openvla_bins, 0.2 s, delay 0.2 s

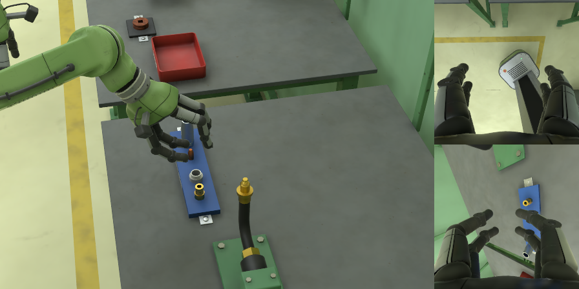R -43 -2 1263, 61 59 53, -79 44 42, 38, tips 18 -31 146, 18 23 146, -18 23 146, -18 -23 146. L -409 -134 1340, 3 75 66, 16 65 -75, 126, tips 18 74 147, 18 -74 147, -18 -74 147, -18 74 147. Base. Camera 979, 0 -75 -67

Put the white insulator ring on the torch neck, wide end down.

126 126 137 67 94 78 72 128 124 129 128 137 130 128 137 130 128 118 130 128 128 128 128 128 128 255 128 128 128 128 128 128 128 128 128 128 128 128 128 128 128
